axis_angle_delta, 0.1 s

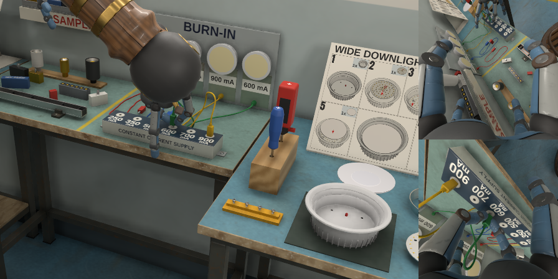R 602 -245 847, 42 12 -90, -29 96 -1, 9, tips 0 -15 178, 116 0 178, 0 14 177, -115 0 177. L 647 212 1066, 16 -72 -67, -97 -25 4, 195, tips 0 110 179, 110 0 179, 0 -110 179, -110 0 179. Camera -372 -1094 1476, 71 53 -47, 62 -78 6

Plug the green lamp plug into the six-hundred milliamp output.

right position: 0.0 -0.1 -0.7; rotation: 0.22 0.95 -0.21 0.1; gripper: 0.0; thumb: 0.0 1.8 -1.2; index: 0.0 0.0 -0.1; middle: 0.1 -2.6 -1.8; ring: 0.0 0.0 0.0
left position: 0.0 0.0 0.0; rotation: -0.35 -0.76 0.55 0.1
